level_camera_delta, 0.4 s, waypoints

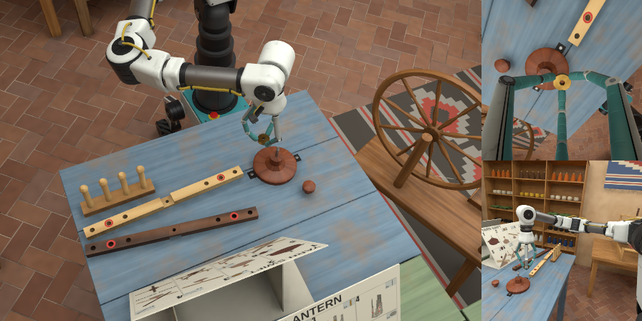R 117 1066 798, 0 100 0, -46 0 89, 28, tips 0 -19 198, 18 10 199, -18 11 199. Base. Camera 1187, 4 83 56, 100 -5 0

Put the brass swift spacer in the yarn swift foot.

R537503481499501499485t500514496i481489493m519488493 B500500500
